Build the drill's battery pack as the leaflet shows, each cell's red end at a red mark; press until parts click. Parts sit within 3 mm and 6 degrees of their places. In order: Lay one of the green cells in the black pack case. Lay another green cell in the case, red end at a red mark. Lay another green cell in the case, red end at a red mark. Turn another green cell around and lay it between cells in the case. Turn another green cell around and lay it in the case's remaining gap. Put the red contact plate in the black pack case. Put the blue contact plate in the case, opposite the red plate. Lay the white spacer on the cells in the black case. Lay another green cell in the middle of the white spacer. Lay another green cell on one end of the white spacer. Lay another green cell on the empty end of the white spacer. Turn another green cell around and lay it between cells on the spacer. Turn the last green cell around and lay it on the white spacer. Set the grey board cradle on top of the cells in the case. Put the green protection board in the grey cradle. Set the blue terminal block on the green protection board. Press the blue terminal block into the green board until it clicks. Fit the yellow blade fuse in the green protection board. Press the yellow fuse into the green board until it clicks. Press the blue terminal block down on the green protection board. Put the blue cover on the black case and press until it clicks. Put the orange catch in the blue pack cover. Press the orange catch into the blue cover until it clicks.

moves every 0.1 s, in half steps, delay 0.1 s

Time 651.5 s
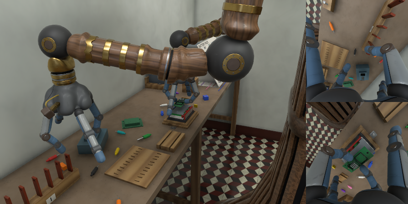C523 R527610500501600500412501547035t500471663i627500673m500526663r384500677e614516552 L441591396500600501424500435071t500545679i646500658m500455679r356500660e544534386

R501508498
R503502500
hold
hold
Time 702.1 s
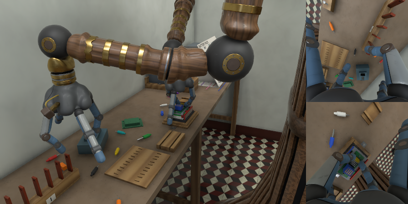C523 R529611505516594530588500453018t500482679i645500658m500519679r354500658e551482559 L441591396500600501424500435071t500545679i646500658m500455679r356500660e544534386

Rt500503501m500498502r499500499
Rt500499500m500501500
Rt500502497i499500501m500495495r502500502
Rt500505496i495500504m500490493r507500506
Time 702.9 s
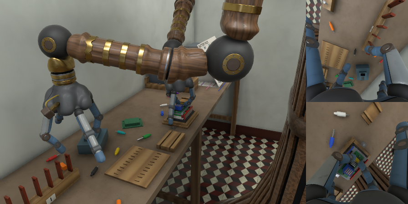C523 R529611504516594529588500453015t500483678i636500666m500517677r363500664e551482559 L441591396500600501424500435071t500545679i646500658m500455679r356500660e544534386

R506498508481500510500t500506497i492500505r508500505
R506498505481500510500i492500505r508500505
R505498504481500510500i492500505r508500505
R505498504481500510500i492500504r508500504
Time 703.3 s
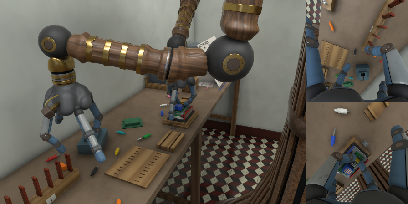C523 R530611505508598516588500453015t500483678i626500672m500517677r372500670e559479567 L441591396500600501424500435071t500545679i646500658m500455679r356500660e544534386

R503498505481500510500i495500502r508500504
R505500507481500510500i497500501r507500504
R506500505481500510500i496500502
R505500504481500510500i496500502r504500502
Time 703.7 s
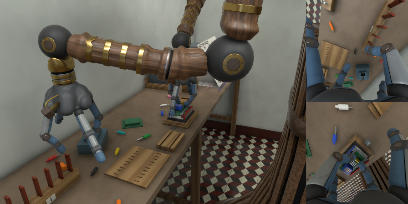C523 R530611506501600502588500453015t500483678i620500675m500517677r381500675e569477575 L441591396500600501424500435071t500545679i646500658m500455679r356500660e544534386

R503500503488500505500
R503498500496500502500
hold
hold
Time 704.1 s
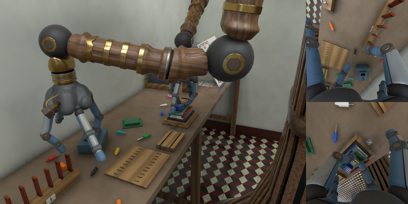C523 R530611506497600494588500453015t500483678i616500677m500517677r384500677e575476579 L441591396500600501424500435071t500545679i646500658m500455679r356500660e544534386

R501500498504500498500
R503502500505500497500
R501502498504500498500
hold
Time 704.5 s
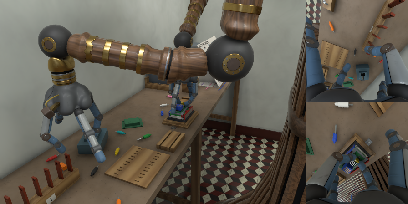C523 R530611506499600497588500453015t500483678i616500677m500517677r384500677e574476578 L441591396500600501424500435071t500545679i646500658m500455679r356500660e544534386

hold
hold
Rt500503498m500496498
Rt500501500m500499500
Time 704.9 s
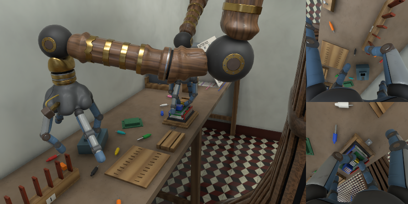C523 R530611506499600497588500453015t500483678i616500677m500517676r384500677e573476578 L441591396500600501424500435071t500545679i646500658m500455679r356500660e544534386

Rt500499500m500501500
Rt500498500m500502500
Rt500498499m500502499
hold
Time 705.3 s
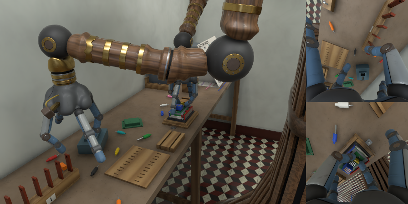C523 R530612506499600497588500453019t500481678i616500677m500519677r384500677e573476578 L441591396500600501424500435071t500545679i646500658m500455679r356500660e544534386

Rt500498500i504500498m500502500r496500498
Rt500497501i516500491m500502502r485500492
Ri522500487m500503502r483500491
Rt500498501i519500488m500503502r479500487
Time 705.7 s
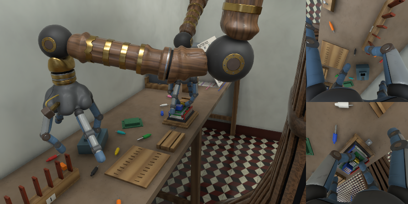C523 R530612506499600497588500453023t500478678i625500673m500521677r376500673e573476578 L441591396500600501424500435071t500545679i646500658m500455679r356500660e544534386

Ri515500489r483500488
Ri509500492r488500491
Ri506500495r493500494
R503492500501500498500i504500497
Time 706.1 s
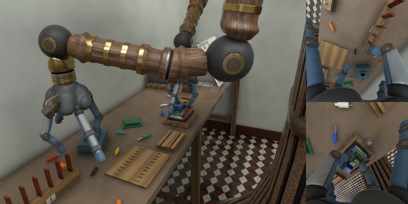C523 R530612506499600497588500453027t500477679i643500660m500523679r357500660e573476578 L441591396500600501424500435071t500545679i646500658m500455679r356500660e544534386

R503482500
R498476499503500500500r499500499
R498474499504500498500
R500480497
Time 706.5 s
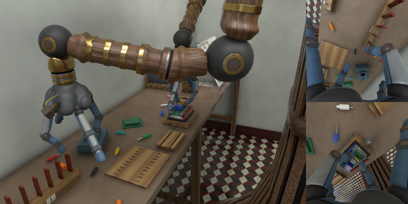C523 R530608506499600499588500453027t500477679i646500657m500523679r355500658e572475579 L441591396500600501424500435071t500545679i646500658m500455679r356500660e544534386

hold
hold
Rt500503500m500498500
Rt500505500m500496500
Rt500505500m500495500
